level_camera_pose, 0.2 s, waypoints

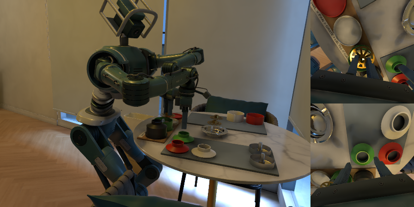R 138 325 1002, 0 100 1, -13 1 -99, 67. L 75 319 1150, 0 100 0, 54 0 -84, 23. Base. Camera 1159, 1 24 97, 100 -4 0
R534581500500600501487501401067 L519580537500600500554500416023 B500500500

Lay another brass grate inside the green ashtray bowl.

L515581535501600500554500416018
